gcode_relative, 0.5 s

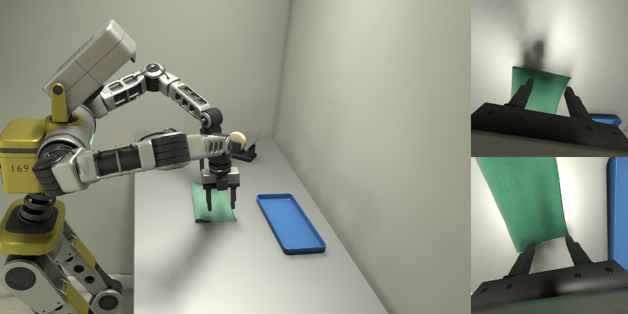R 500 -67 54, 10 0 -99, 99 -2 10, 62. L 504 153 54, 10 0 -99, 99 -2 10, 62. Base. Camera 251 -1322 795, 20 89 -41, 98 -18 9

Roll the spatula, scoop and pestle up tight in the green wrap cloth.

T1 G91 G1 X-49.4 Y0.0 Z4.4 A0.0 B5.0 C-0.2 S61.6
T2 G91 G1 X-49.7 Y2.0 Z3.9 A0.3 B4.8 C0.4 S61.6
